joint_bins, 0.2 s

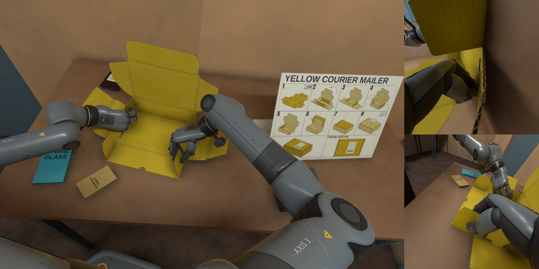R joints 47 55 -59 97 110 -69 -48, 470 -119 41, -32 0 -95, -4 100 1, 0, tips 17 41 123, 24 55 124, 6 54 125, -13 46 119. L joints 9 42 -40 109 26 -26 -57, 583 121 23, 82 6 -57, -3 100 5, 0, tips 16 -37 123, 24 -51 125, 6 -52 123, -13 -53 120. Torso joints 644. Base. Camera 128 -215 654, 60 8 -80, 27 -96 11

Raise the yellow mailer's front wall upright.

128 129 127 131 126 130 131 0 128 128 128 128 128 128 128 128 128 128 128 128 129 129 128 127 130 129 127 0 128 128 128 128 128 128 128 128 128 128 128 128 128 128 128 128
